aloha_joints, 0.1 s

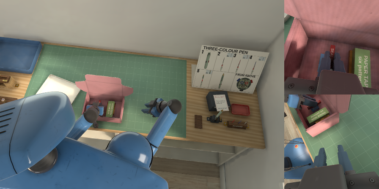R joints 28 9 103 43 -111 -80, 486 -271 155, 24 60 -77, 93 -37 0, 30. L joints -33 1 90 -25 -56 40, 532 19 34, 67 -1 -74, -1 -100 0, 11. Torso joints 732. Base. Camera -94 -227 1381, 48 -1 -88, 9 -99 6
[-0.571, 0.011, 1.575, -0.440, -0.981, 0.696, 0.12, 0.490, 0.152, 1.806, 0.751, -1.930, -1.395, 0.32, 0.732, 0.000, 0.000, 0.000]

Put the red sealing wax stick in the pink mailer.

[-0.568, 0.011, 1.578, -0.438, -0.982, 0.692, 0.32, 0.490, 0.152, 1.806, 0.751, -1.930, -1.395, 0.32, 0.732, 0.000, 0.000, 0.000]
